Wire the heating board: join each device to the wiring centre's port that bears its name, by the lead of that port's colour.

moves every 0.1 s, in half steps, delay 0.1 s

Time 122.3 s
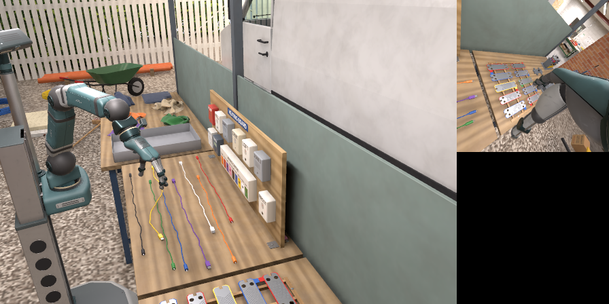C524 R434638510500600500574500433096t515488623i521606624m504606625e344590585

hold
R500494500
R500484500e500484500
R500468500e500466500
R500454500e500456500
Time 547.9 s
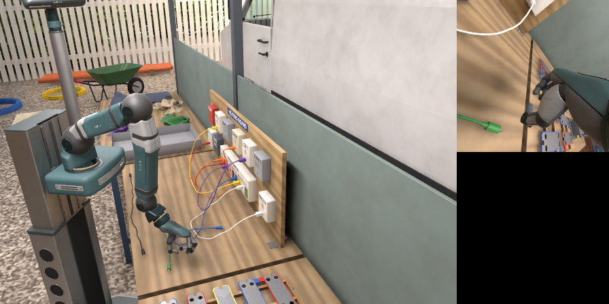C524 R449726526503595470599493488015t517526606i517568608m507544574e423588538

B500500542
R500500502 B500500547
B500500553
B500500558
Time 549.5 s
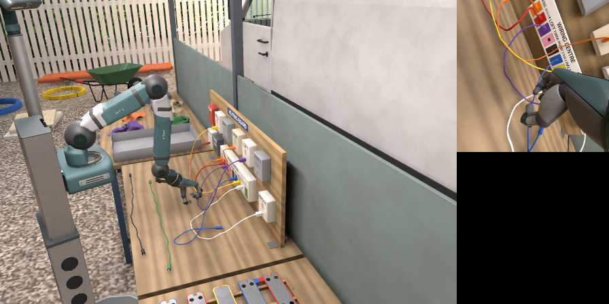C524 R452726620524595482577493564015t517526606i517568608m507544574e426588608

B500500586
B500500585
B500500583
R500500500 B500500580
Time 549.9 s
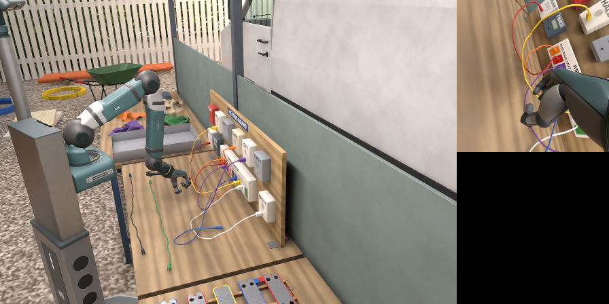C524 R437726647527595488558493581015t517526606i517568608m507544574e415588628

B500500577
B500500574
B500500570
B500500565
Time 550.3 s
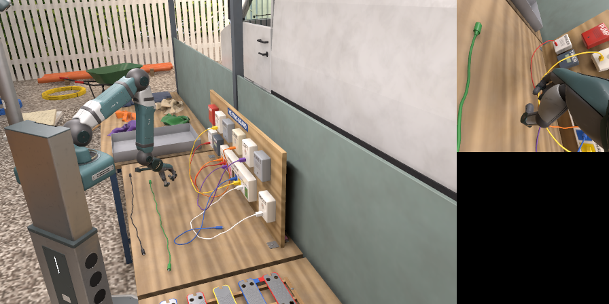C524 R419726666529595495539493592015t517526606i517568608m507544574e401588644

B500500561
B500500556
R500500500 B500500550
B500500544
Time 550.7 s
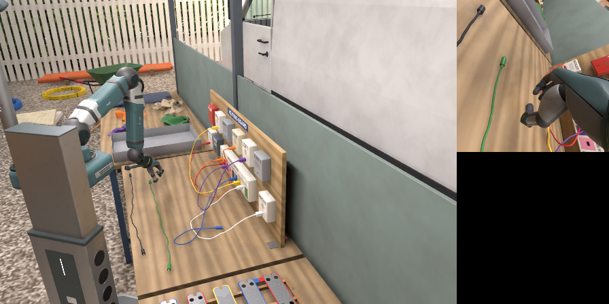C524 R401726679530595500522493597015t517526606i517568608m507544574e388588654

B500500538
B500500532
R502500500 B500500526
B500500520
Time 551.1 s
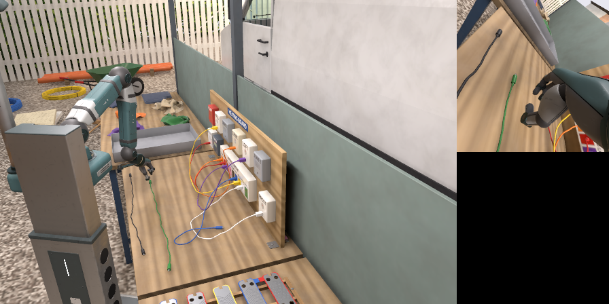C524 R390726684530595503511493599015t517526606i517568608m507544574e378588658

R500500498 B500500512
R500500498 B500500505
B495500501
B485500500
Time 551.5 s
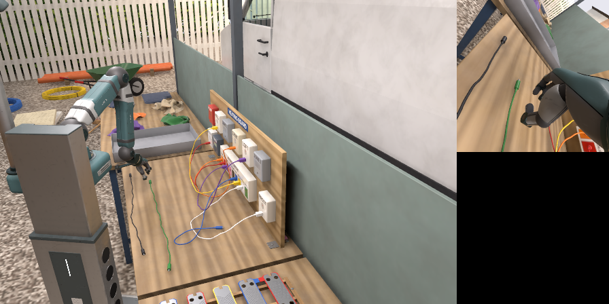C524 R387726685530595504508493599015t517526606i517568608m507544574e375588659

B472500500
B461500500
B451500501
B443500501
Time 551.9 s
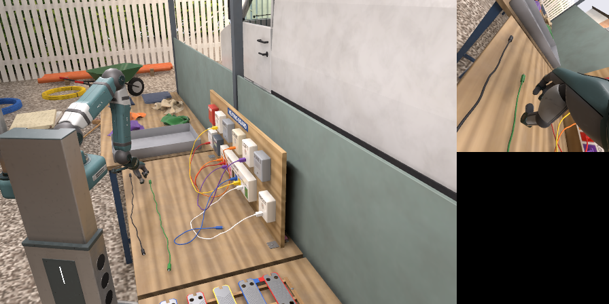C524 R385726673530595504508493599015t517526606i517568608m507544574e373588650

B437500501
B434500501
B434500501
B436500501
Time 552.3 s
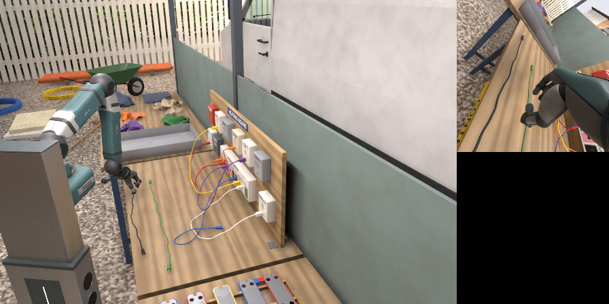C524 R379726643530595504508493599015t517526606i517568608m507544574e368588617

B441500501
B448500501
B456500500
B466500500
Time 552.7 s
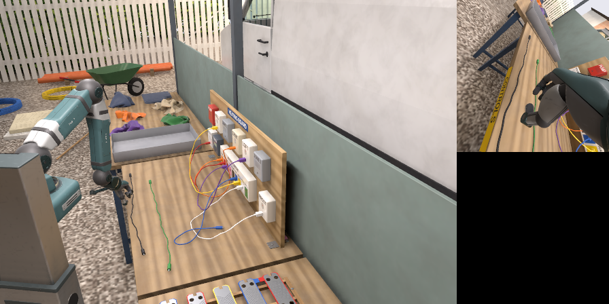C524 R375726621530595504508493599015t517526606i517568608m507544574e364588595

B479500500
hold
B499500494
B501500485
